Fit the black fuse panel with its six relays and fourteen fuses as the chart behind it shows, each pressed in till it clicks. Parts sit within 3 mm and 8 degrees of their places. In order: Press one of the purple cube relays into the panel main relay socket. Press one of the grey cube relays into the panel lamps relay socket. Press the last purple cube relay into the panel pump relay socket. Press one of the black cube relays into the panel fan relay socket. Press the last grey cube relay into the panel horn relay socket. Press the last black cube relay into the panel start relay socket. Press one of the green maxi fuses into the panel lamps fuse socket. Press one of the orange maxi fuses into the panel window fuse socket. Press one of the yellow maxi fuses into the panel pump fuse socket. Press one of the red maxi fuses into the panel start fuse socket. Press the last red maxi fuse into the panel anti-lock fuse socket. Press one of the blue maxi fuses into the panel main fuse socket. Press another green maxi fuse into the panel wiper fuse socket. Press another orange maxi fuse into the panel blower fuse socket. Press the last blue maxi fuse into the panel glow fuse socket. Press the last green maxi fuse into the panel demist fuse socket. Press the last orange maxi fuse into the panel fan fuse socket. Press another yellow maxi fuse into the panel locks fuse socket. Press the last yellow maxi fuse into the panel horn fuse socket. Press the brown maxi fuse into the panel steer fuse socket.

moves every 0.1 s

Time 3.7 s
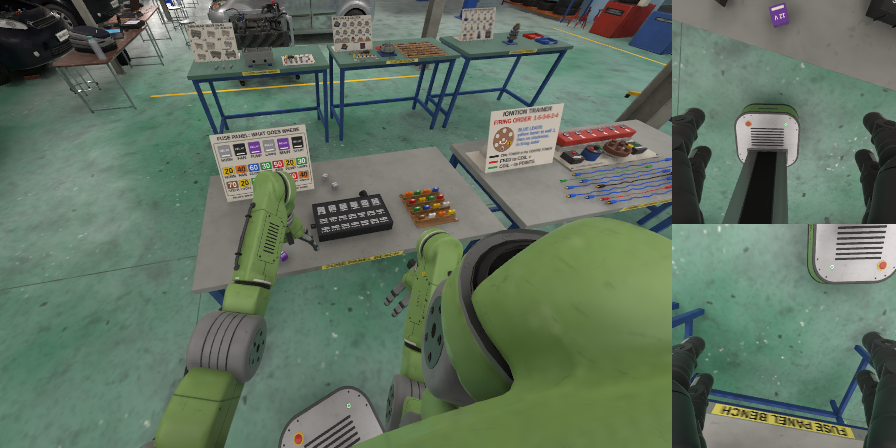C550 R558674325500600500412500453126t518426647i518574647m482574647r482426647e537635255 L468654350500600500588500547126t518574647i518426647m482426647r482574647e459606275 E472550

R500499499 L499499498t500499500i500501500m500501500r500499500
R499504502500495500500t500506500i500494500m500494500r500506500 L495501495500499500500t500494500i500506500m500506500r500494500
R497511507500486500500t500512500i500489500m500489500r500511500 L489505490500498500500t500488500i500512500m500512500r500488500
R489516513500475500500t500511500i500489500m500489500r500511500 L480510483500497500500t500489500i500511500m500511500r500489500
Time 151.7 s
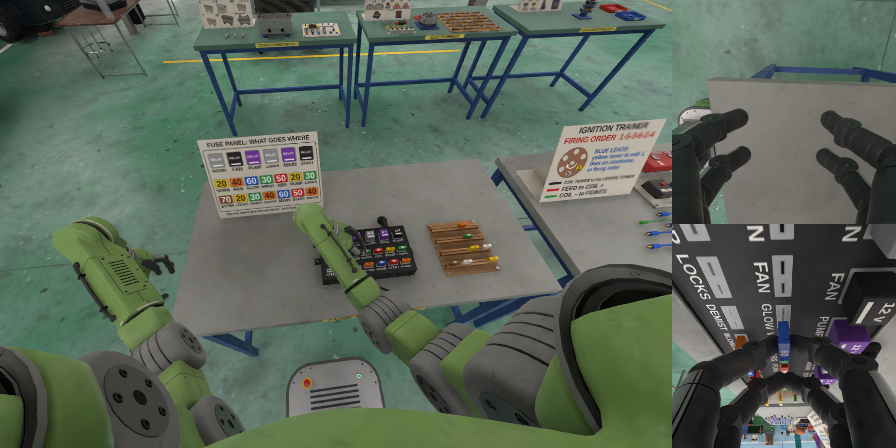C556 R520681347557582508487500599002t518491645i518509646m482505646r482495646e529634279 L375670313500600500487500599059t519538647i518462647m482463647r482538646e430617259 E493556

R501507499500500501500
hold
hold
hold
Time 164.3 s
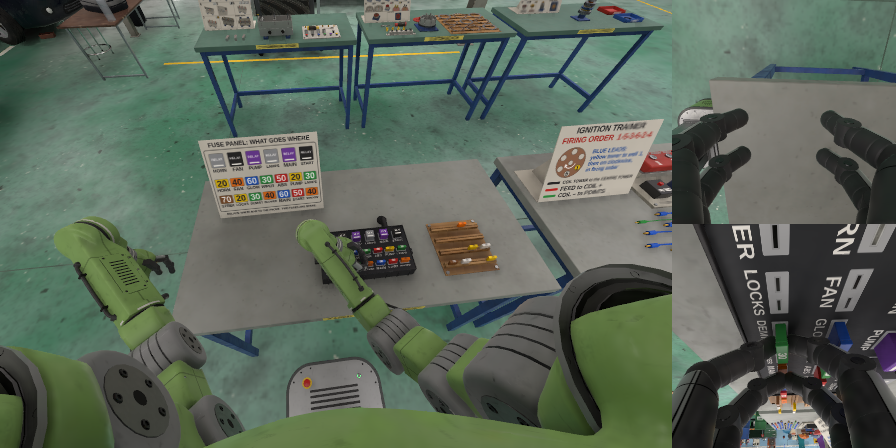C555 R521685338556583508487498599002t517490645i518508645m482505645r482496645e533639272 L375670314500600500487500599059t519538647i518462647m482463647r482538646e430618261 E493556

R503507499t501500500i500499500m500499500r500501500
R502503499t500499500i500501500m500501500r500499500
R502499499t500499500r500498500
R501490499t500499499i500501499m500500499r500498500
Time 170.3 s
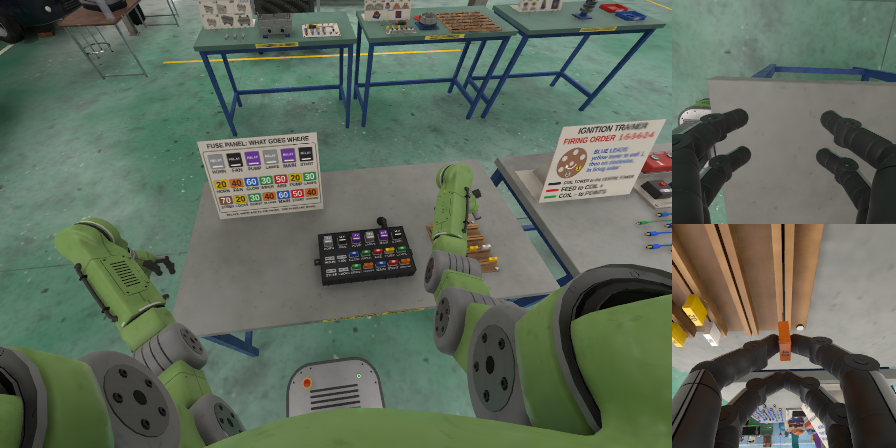C556 R621678380556582508487499599002t518492646i518510645m482504646r482494646e564626300 L375671312500600500487500599059t519538647i518462647m482463647r482538646e429619258 E493556

R456484486
R452492485
R451498484
R451499484
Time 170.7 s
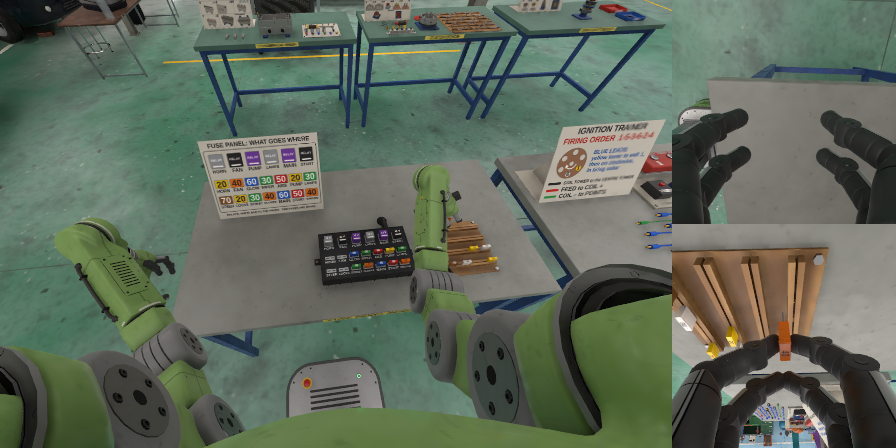C556 R599673373557582508487499599002t518492646i518510645m482504646r482494646e556631293 L375671313500600500487500599059t519538647i518462647m482463647r482538646e430619259 E493556

R452500484
R452501484
R451501484
R451500484
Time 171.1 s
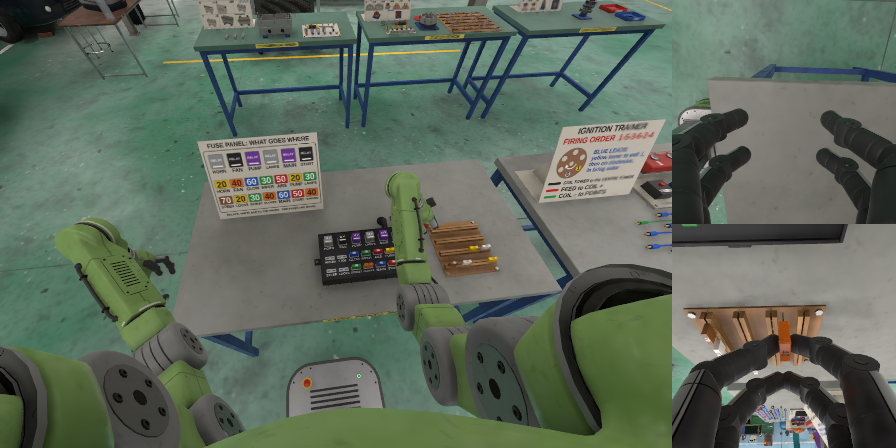C556 R578674367557582508487499599002t518492646i518510645m482504646r482494646e548634286 L375671313500600500487500599059t519538647i518462647m482463647r482538646e430619259 E493556

R451500484
R452500485
R452500485
R451500484
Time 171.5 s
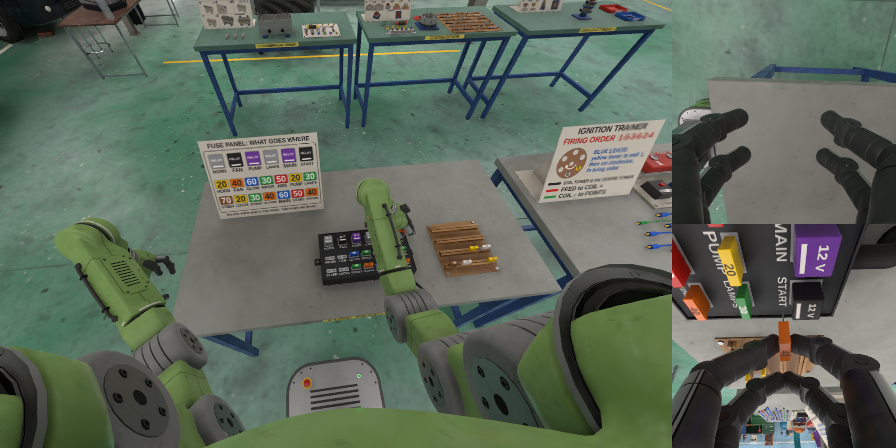C556 R558673360557582508487499599002t518492646i518510645m482504646r482494646e542635282 L375671313500600500487500599059t519538647i518462647m482463647r482538646e430619259 E493556

R451501484
R452500484
R452500484
R452500484
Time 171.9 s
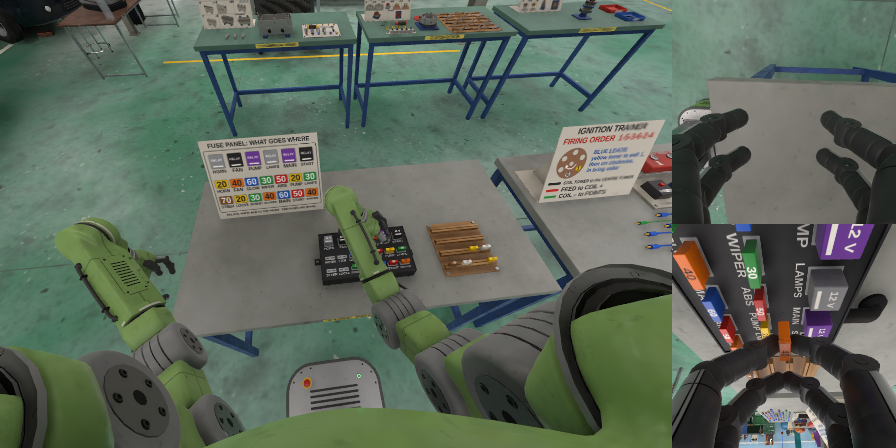C556 R537674354557582508487500599002t518492646i518510645m482504646r482494646e536634280 L375671313500600500487500599059t519538647i518462647m482463647r482538646e430619259 E493556

R452500485
R453500485
R453502485
R456505485
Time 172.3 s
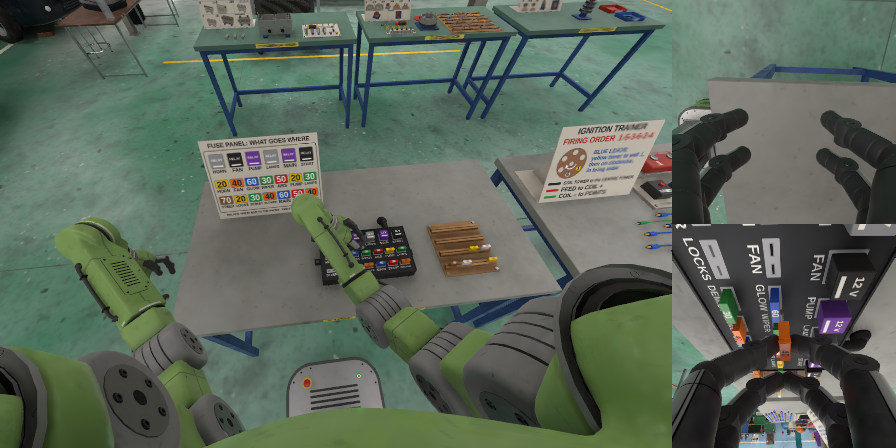C556 R517674348557582508487500599002t519492646i518510645m482504646r482494646e528632281 L375671313500600500487500599059t519538647i518462647m482463647r482538646e430619259 E493556

R469512489
R483517494
R494514497
R500507498
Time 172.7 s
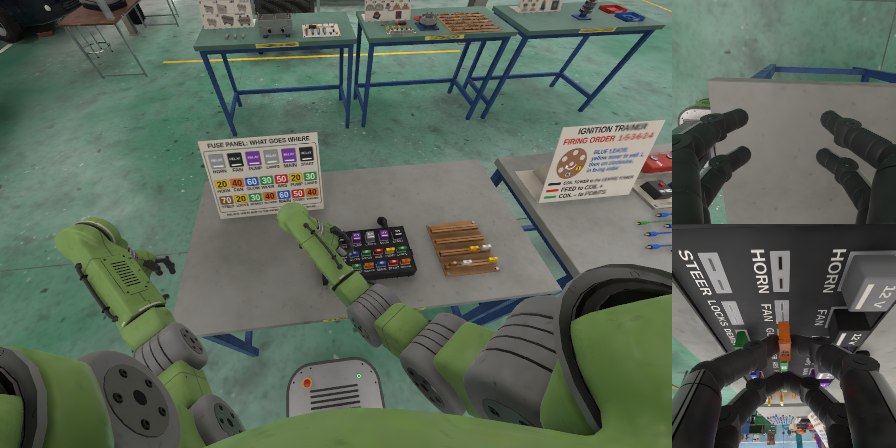C556 R510680346557582507488500599002t519492646i518510645m482504646r482494646e523632282 L376671313500600500487500599059t519538647i518462647m482463647r482538646e430619259 E493556

R502503499
hold
hold
hold
R501499499
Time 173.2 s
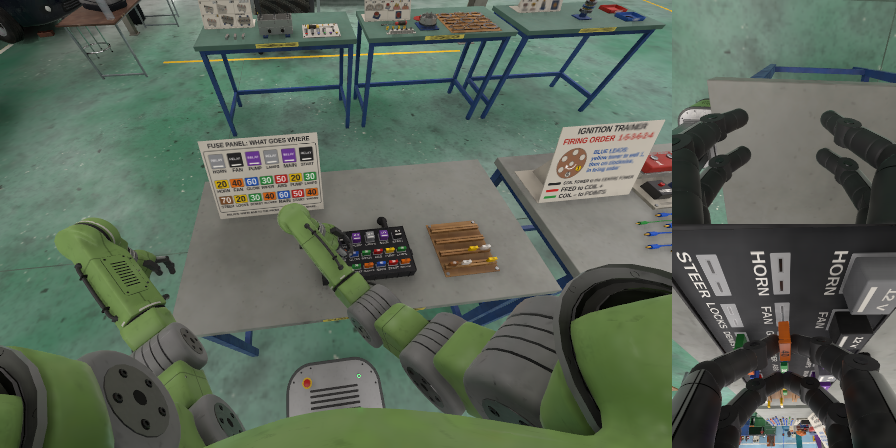C556 R510681346557582507488500599002t519492646i518510645m482504646r482494646e523632281 L375671313500600500487500599059t519538647i518462647m482463647r482538646e430619259 E493556

hold
R502500499
R502502498
R502507498
R501509499
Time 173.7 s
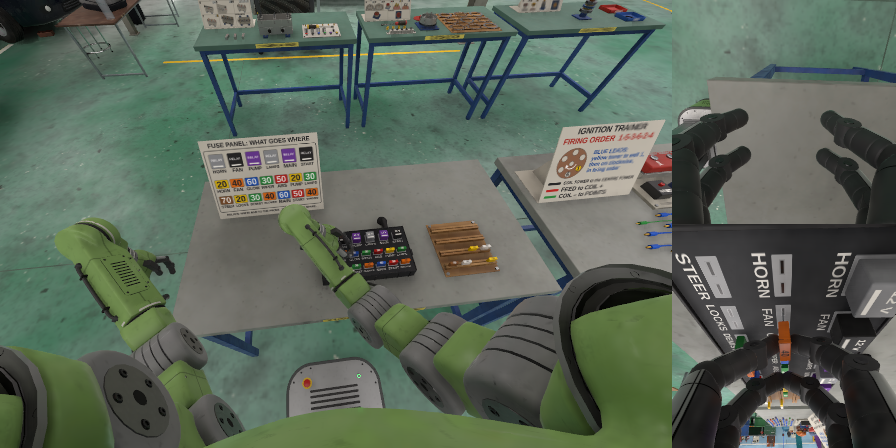C556 R510682345557582507488500599002t519492646i518510645m482504646r482494646e524633281 L375671313500600500487500599059t519538647i518462647m482463647r482538646e430619259 E493556

R501506499
hold
hold
R502502499
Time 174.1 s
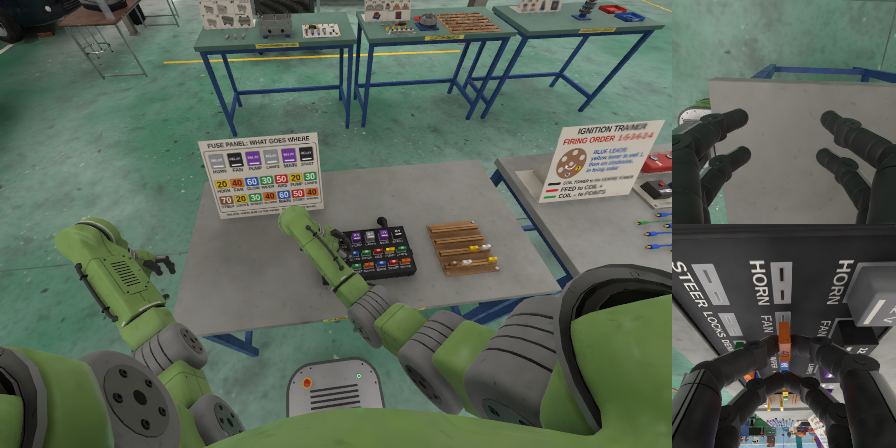C556 R510683346557582507487500599002t518492646i518510645m482504646r482494646e524633282 L375671313500600500487500599059t519538647i518462647m482463647r482538646e430619259 E493556

hold
R502502499
R502505499
R502508499
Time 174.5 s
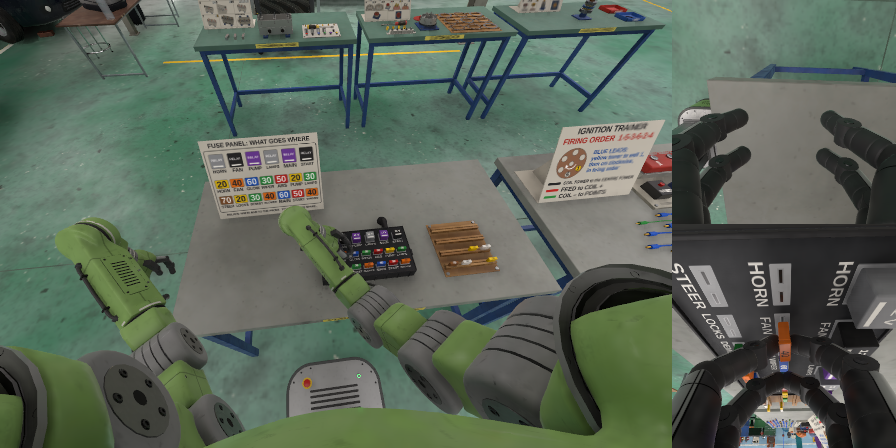C556 R510684346556582507487500599002t518492646i518510645m482504646r482494646e524633282 L375671313500600500487500599059t519538647i518462647m482463647r482538646e430619259 E493556

R503512498
R504514499
R504512499
hold
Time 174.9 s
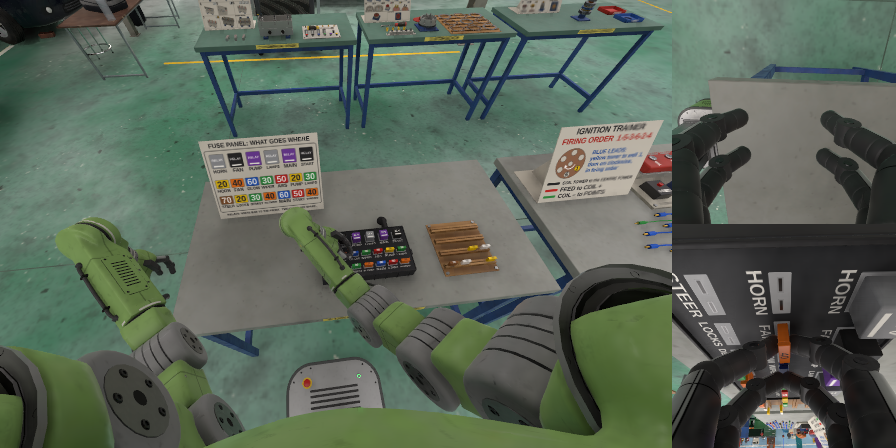C556 R510686347556582508487499599002t518492646i518509645m482504646r482494646e523634283 L375671314500600500487500599059t519538647i518462647m482463647r482538646e430619260 E493556

hold
hold
R503506499t500513494i500482492m500481490r500518491
R502504499t500501500i500499500m500499500r500501500
R502502499t500499500i500501500m500501500r500499500
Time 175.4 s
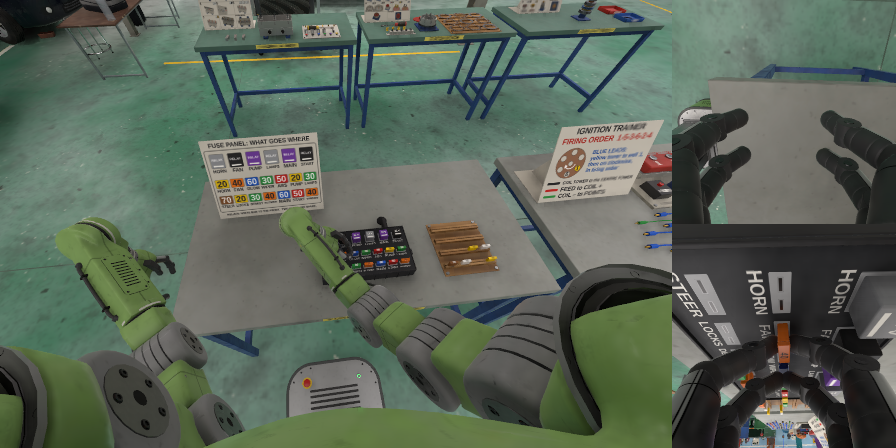C556 R509686347556582508487499599003t518491646i518509645m482504646r482493646e523634283 L375671313500600500487500599059t519538647i518462647m482463647r482538646e430619260 E493556

R501498499500500499500t500499500i500501500m500502500
R501490499t500499499i500502500m500502500r500500499
R504481499t500498499i500502500m500502500r500499499
R516476500t501494500i500506501m500510500r500493500
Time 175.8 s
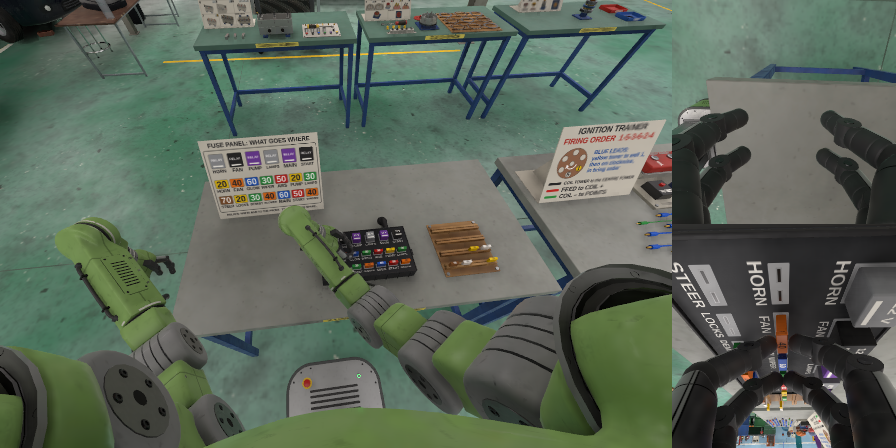C556 R510683346557582507487500599008t518487646i518512645m482506647r482491646e524633281 L375671313500600500487500599059t519538647i518462647m482463647r482538646e430619258 E493556

R532479500t501494500m500510500r500493500
R545488502t501497501i500503501r500494501
R552496504m500504500
R554500504r500498500
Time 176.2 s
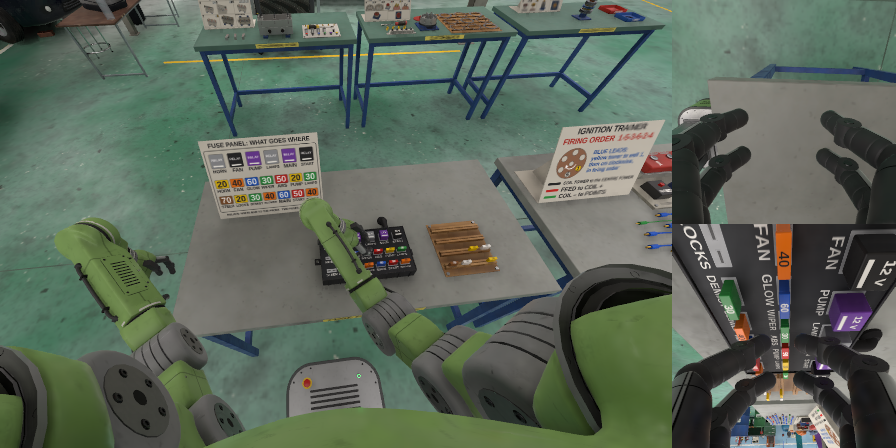C556 R527676347556582508487499599018t519482647i518517646m482516647r482484647e532635278 L375671313500600500487500599059t519538647i518462647m482463647r482538646e430619259 E493556

R555501504r500499500
R554501504
R554501504
R555501503
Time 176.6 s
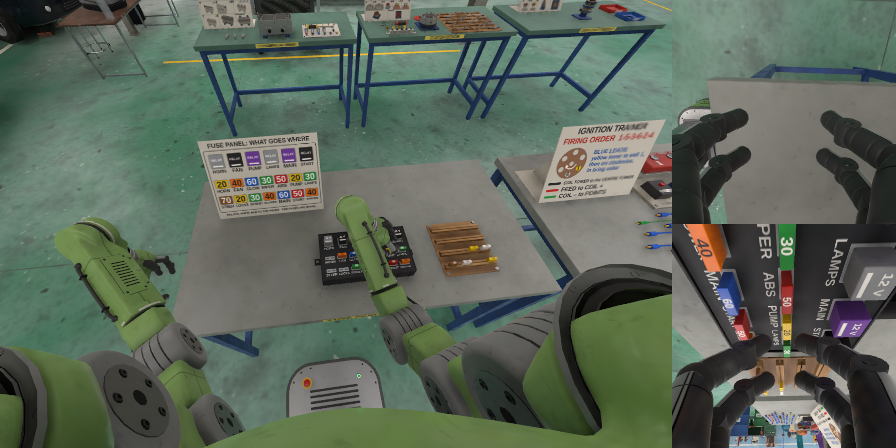C556 R550677349556582507488500599018t519483647i518517647m482517647r482483647e541639273 L375671313500600500487500599059t519538647i518462647m482463647r482538646e430619259 E493556

R554501503
R554501504
R554501504
R555501504
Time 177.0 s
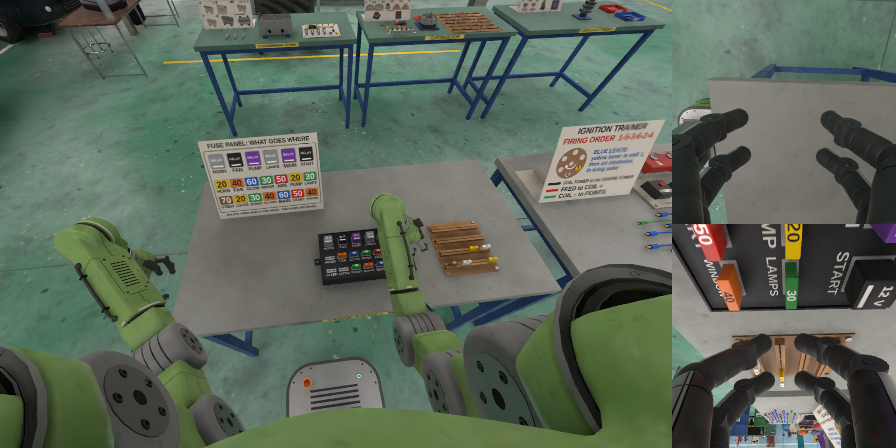C556 R572678351556582507488500599018t519483647i518517647m482517647r482483647e547640272 L375671313500600500487500599059t519538647i518462647m482463647r482538646e430619259 E493556

R554501504
R554501504
R554501504
R555501504
